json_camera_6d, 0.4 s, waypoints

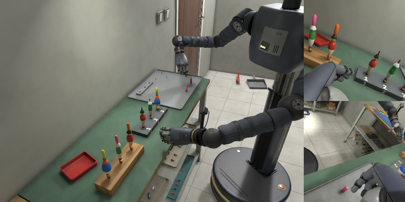R 223 -181 1458, 15 84 53, 10 52 -85, 11, tips 15 28 124, 15 65 125, 6 43 74, -10 40 66, -21 39 59. L 104 128 987, -6 1 100, 100 -6 6, 96, tips 15 12 123, 21 -106 124, 4 -106 125, -12 -107 122, -28 -104 102. Base. Camera 755, -5 -84 -54
{"right": {"position": [0.223, -0.181, 1.458], "rotation": [0.984, -0.177, 0.008, 0.100, 0.518, -0.849], "gripper": 0.011, "thumb": [0.015, 0.028, 0.124], "index": [0.015, 0.065, 0.125], "middle": [0.006, 0.043, 0.074], "ring": [-0.010, 0.040, 0.066], "little": [-0.021, 0.039, 0.059]}, "left": {"position": [0.104, 0.128, 0.987], "rotation": [-0.056, -0.998, 0.002, 0.996, -0.055, 0.065], "gripper": 0.096, "thumb": [0.015, 0.012, 0.123], "index": [0.021, -0.106, 0.124], "middle": [0.004, -0.106, 0.125], "ring": [-0.012, -0.107, 0.122], "little": [-0.028, -0.104, 0.102]}, "base": [0.000, 0.000, 0.000]}

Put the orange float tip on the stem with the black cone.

{"right": {"position": [0.270, -0.178, 1.534], "rotation": [0.936, -0.308, 0.168, 0.305, 0.479, -0.823], "gripper": 0.011, "thumb": [0.015, 0.028, 0.124], "index": [0.015, 0.065, 0.125], "middle": [0.006, 0.044, 0.074], "ring": [-0.010, 0.040, 0.066], "little": [-0.021, 0.039, 0.059]}, "left": {"position": [0.104, 0.128, 0.987], "rotation": [-0.056, -0.998, 0.003, 0.996, -0.056, 0.065], "gripper": 0.096, "thumb": [0.015, 0.012, 0.123], "index": [0.021, -0.106, 0.124], "middle": [0.004, -0.106, 0.125], "ring": [-0.012, -0.107, 0.122], "little": [-0.028, -0.104, 0.102]}, "base": [0.000, 0.000, 0.000]}
